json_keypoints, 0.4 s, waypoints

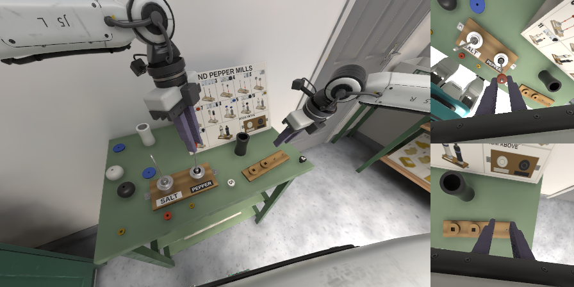R 465 -339 87, 29 6 -96, 21 -98 1, 34. L 425 -18 186, -10 -15 -98, 84 -54 0, 22. Base. Camera 148 -17 469, 68 -14 -72, -21 -98 0
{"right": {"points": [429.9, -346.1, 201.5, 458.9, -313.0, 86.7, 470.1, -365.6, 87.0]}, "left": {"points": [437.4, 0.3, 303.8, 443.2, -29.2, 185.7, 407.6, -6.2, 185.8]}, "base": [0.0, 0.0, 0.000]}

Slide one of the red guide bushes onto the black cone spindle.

{"right": {"points": [429.9, -346.0, 201.5, 458.9, -313.0, 86.6, 470.2, -365.6, 87.0]}, "left": {"points": [437.7, 1.3, 231.3, 440.5, -26.3, 113.2, 410.9, -7.2, 113.3]}}
